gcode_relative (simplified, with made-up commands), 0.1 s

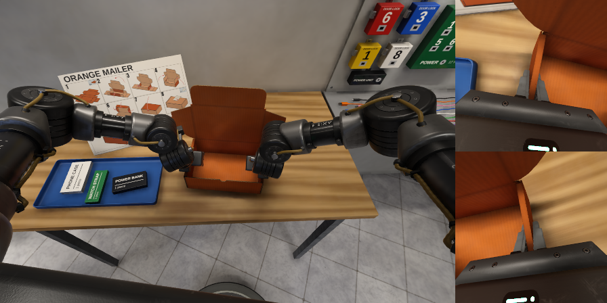R 575 -56 40, 54 1 -84, 4 -100 1, 9. L 571 194 40, 55 2 -84, 4 -100 0, 9. Base. Head 7 53. Camera 122 9 696, 60 7 -79, 12 -99 0

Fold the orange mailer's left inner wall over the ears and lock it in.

T1 G91 G1 X1.3 Y2.1 Z0.0 A0.0 B0.0 C0.0 S0.4
T2 G91 G1 X0.1 Y2.7 Z0.0 A0.0 B0.0 C0.0 S0.0
